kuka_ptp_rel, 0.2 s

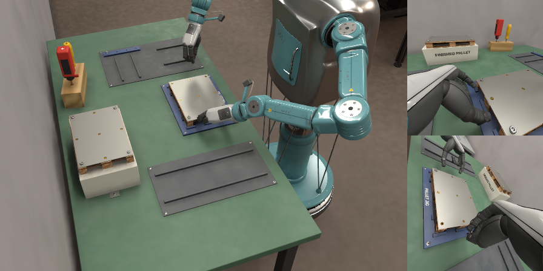R joints 89 56 -86 125 65 -57 32, 457 -149 96, 0 -1 -100, 74 67 0, 1, tips 15 38 124, 24 55 126, 6 52 125. L joints 75 65 -91 119 43 -26 91, 488 151 55, 0 -67 -74, -100 0 0, 44, tips 15 -7 125, 15 -87 126, 7 -44 74. Torso joints 291. Base. Camera 864 1145 1016, -24 -67 -70, -94 33 0

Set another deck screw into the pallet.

R: PTP_REL {A1 -1.40, A2 -2.84, A3 -0.44, A4 3.32, A5 -2.41, A6 -0.58, A7 1.36}
R: GRIP(0.0)
R: SET_thumb({thumb_x 0.1, thumb_y -1.5, thumb_z 0.9})
R: SET_middle({middle_x 0.8, middle_y 0.2, middle_z 1.0})
L: PTP_REL {A1 -0.03, A2 -0.03, A3 0.02, A4 0.01, A5 -0.06, A6 -0.04, A7 0.05}
L: GRIP(43.4)
